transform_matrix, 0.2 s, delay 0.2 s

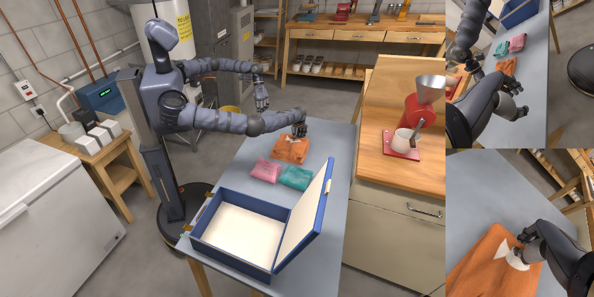R 682 -60 20, -9 -12 -99, 58 80 -15, 4, tips 16 39 123, 20 57 125, 4 59 125, -13 56 122, -28 58 109. L 519 132 136, 0 5 -100, 3 100 5, 35, tips 15 -22 124, 21 -72 125, 4 -72 125, -12 -72 122, -28 -74 109. Base. Camera 188 -1039 854, 6 76 -64, 99 -15 -9
right matrix: -0.812 0.577 -0.088 0.682 0.584 0.803 -0.122 -0.060 0.000 -0.150 -0.989 0.020; gripper: 0.004; thumb: 0.016 0.039 0.123; index: 0.020 0.057 0.125; middle: 0.004 0.059 0.125; ring: -0.013 0.056 0.122; little: -0.028 0.058 0.109
left matrix: -1.000 0.026 0.003 0.519 0.026 0.998 0.051 0.132 -0.002 0.051 -0.999 0.136; gripper: 0.035; thumb: 0.015 -0.022 0.124; index: 0.021 -0.072 0.125; middle: 0.004 -0.072 0.125; ring: -0.012 -0.072 0.122; little: -0.028 -0.074 0.109
base: 0.000 0.000 0.000

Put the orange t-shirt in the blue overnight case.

right matrix: -0.812 0.577 -0.081 0.679 0.583 0.805 -0.113 -0.064 0.000 -0.139 -0.990 0.036; gripper: 0.001; thumb: 0.016 0.045 0.121; index: 0.020 0.054 0.123; middle: 0.004 0.056 0.124; ring: -0.013 0.055 0.122; little: -0.028 0.056 0.109
base: 0.000 0.000 0.001
